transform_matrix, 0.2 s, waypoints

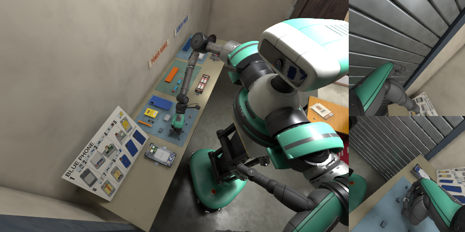R 322 -177 15, 4 7 -100, 40 91 8, 1, tips 18 34 107, 19 57 108, 6 44 64, -10 41 58, -22 41 52. L 333 321 686, 73 -55 -40, -62 -79 -4, 96, tips 15 12 123, 21 -106 124, 4 -106 125, -13 -107 122, -28 -104 102. Base. Camera 431 342 1000, -8 -55 -83, -98 17 -2
right matrix: -0.915 0.401 0.044 0.322 0.403 0.912 0.071 -0.177 -0.012 0.082 -0.997 0.015; gripper: 0.001; thumb: 0.018 0.034 0.107; index: 0.019 0.057 0.108; middle: 0.006 0.044 0.064; ring: -0.010 0.041 0.058; little: -0.022 0.041 0.052
left matrix: 0.298 -0.615 0.730 0.333 -0.273 -0.788 -0.552 0.321 0.915 -0.035 -0.402 0.686; gripper: 0.096; thumb: 0.015 0.012 0.123; index: 0.021 -0.106 0.124; middle: 0.004 -0.106 0.125; ring: -0.013 -0.107 0.122; little: -0.028 -0.104 0.102
base: 0.000 0.000 0.000

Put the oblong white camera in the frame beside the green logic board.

right matrix: -0.909 0.402 0.110 0.334 0.410 0.909 0.071 -0.167 -0.071 0.109 -0.991 0.026; thumb: 0.018 0.038 0.105; index: 0.019 0.053 0.106; little: -0.021 0.041 0.052
